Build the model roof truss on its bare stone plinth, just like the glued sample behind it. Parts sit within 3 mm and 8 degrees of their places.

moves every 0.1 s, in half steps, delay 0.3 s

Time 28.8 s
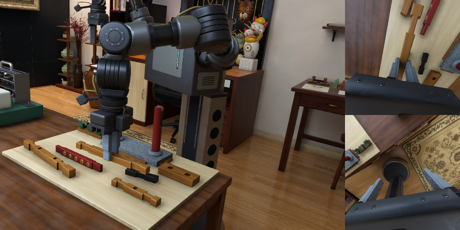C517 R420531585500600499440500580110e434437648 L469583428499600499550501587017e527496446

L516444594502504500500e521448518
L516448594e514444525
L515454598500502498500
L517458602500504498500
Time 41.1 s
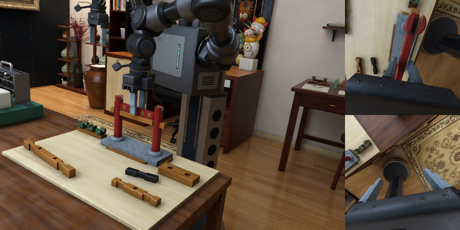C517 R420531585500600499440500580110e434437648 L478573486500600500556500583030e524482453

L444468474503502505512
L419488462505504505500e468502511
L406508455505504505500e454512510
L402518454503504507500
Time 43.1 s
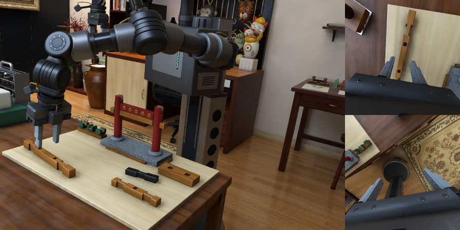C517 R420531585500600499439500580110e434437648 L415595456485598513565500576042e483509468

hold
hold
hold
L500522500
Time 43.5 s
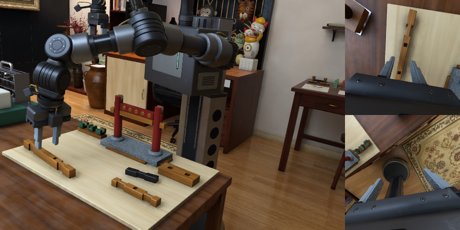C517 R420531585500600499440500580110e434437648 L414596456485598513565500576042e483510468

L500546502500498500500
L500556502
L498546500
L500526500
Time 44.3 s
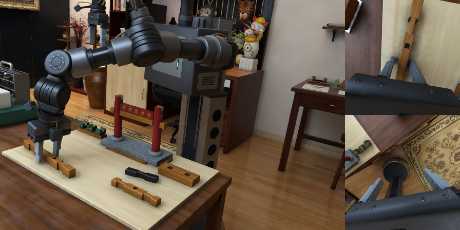C517 R420531585500600499440500580110e434437648 L414607456485598513564500577042e482517468

L500500500500500500460
hold
hold
hold
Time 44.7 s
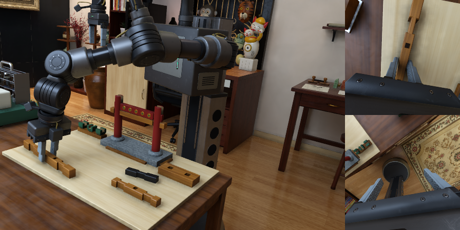C517 R420531585500600499440500580110e434437648 L414607456485598513564500577020e482517468

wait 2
L502472500
L508444503500498500500
L521418510
L537410519500498500500
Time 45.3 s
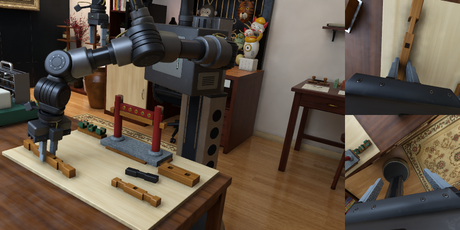C517 R420531585500600499440500580110e434437648 L414606456485598513564500577019e482516468

L552408525500496500500
L564416529502496500500
L571424535502496498500
L575430535e576442473
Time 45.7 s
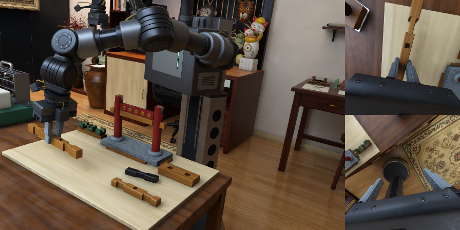C517 R420531585500600499440501580110e434437648 L419591458484598512563501578019e488506464

L579434538500498498500e577446477
L582438541502496498500e581454478
L586444541502496498500
L586448541502496498500
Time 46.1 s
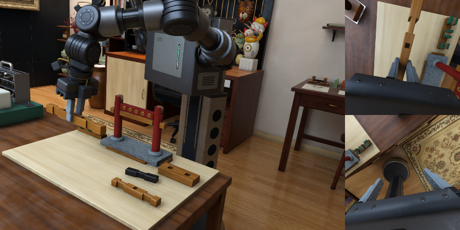C517 R420531585500600499440501580110e434437648 L436573466483598511560501580019e508490456

L588454542
L590458544500496498500
L592464544
L590470544500496498500e572480494
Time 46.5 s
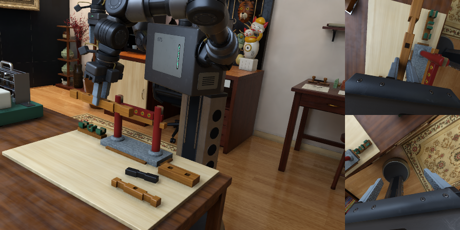C517 R420531585500600499439500580110e434437648 L453563475483598511558501581019e525484452

L581482538e562486497
L566494532502498498500e549494496
L543506520
L525512510
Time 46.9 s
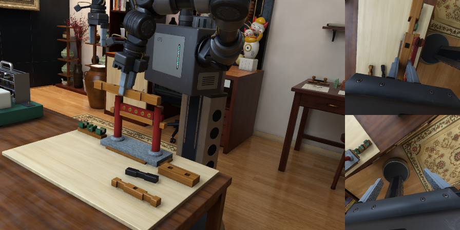C517 R420531585500600499439501580110e434437648 L469557482483598510556501583019e536481451

L509512506
hold
L500502502
L500502500
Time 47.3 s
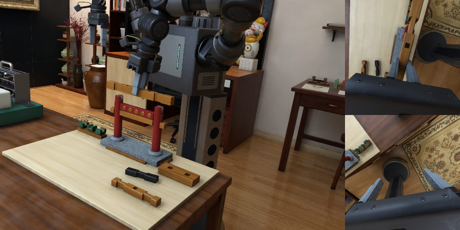C517 R420531585500600499440500580110e434437648 L477558486483598511556500583019e543481450

hold
hold
hold
L502508500
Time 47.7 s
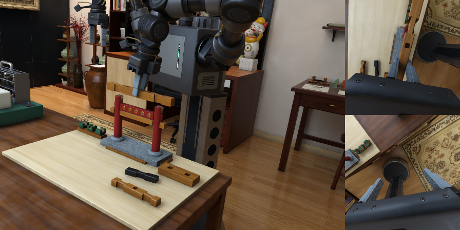C517 R420531585500600499439500580110e434437648 L477559486483598511556500583019e543481450

L502518500
L502522500
L500522500
L500528500
L500534500
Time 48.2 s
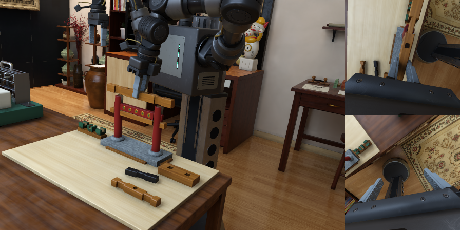C517 R420531585500600499440500580110e434437648 L477561486483598511556500583019e543482449

L500524500
L500508500
hold
hold
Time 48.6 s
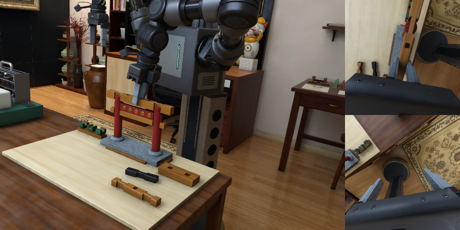C517 R420531585500600499440500580110e434437648 L477567486483598511556500583019e541486447

L502500500500500500515
hold
L500500500
hold
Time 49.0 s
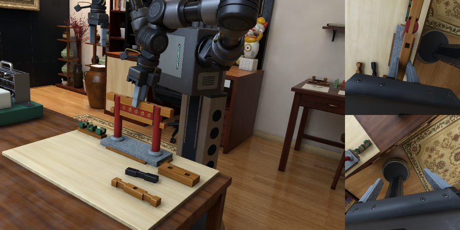C517 R420531585500600499440500580110e434437648 L477568486483598511556500583019e541486447

L500494500
L500470500498500500500
L493444505496500497500
L475434518493500491500e461438538
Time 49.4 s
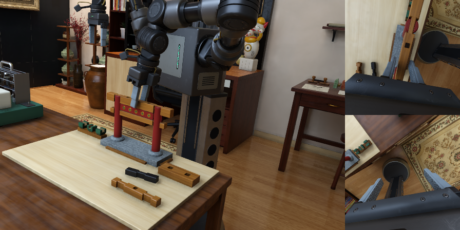C517 R420531585500600499440500580110e434437648 L477568486483598511556500583034e541486447

L451440534491500484510e419428555
L429458548489500482500e382436569
L415480558487500480500
L410502561487500481500
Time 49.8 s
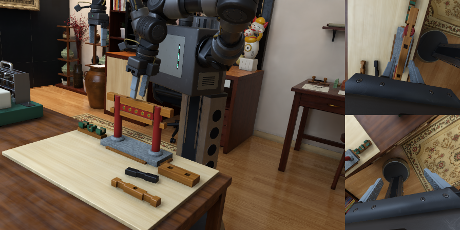C517 R420531585500600499439500580110e434437648 L474557488487599508556501583034e534475454

L412518562487500481500e362476604
L417534559487500481500e371488611
L424550552485502481500e378512607
L445574537487502481500e392540583
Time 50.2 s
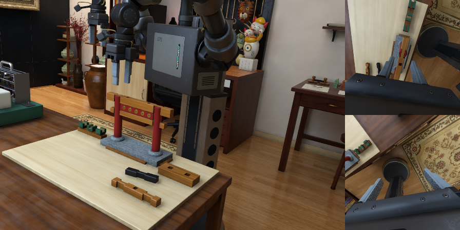C517 R420531585500600499440500580110e434437648 L457554500501600499556500583044e505468472

L468594521487500483500
L489606504487500483500
L501606496489500484500
L505598497490500486500
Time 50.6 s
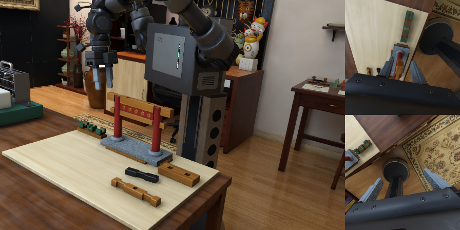C517 R420531586500600499440500580110e434437648 L444563509514599491556500583044e486471488

L504578499490500488500
L502556498
L502534498
L502516498500500500500
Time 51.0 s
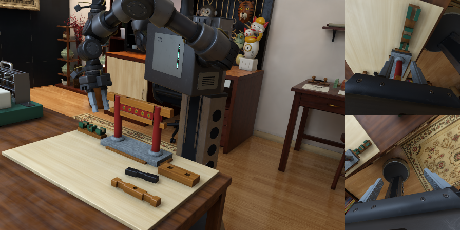C517 R420531585500600499439500580110e434437648 L443585509526595483556500583044e472486496

hold
hold
L500500502
hold
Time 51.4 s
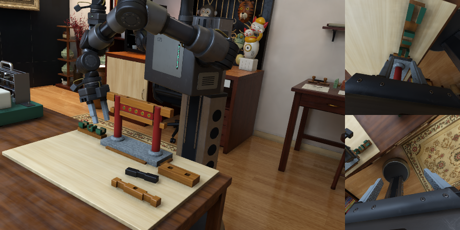C517 R420531585500600499440500580110e434437648 L443593509529594480556500583044e468493498

hold
L500504500
L500520500
L498538502
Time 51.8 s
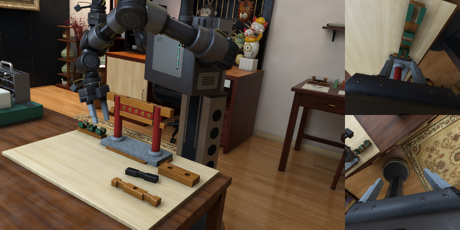C517 R420531585500600499440500580110e434437648 L443593509529594480556500583044e468493498

L498544502
L498540502
L500524500
hold
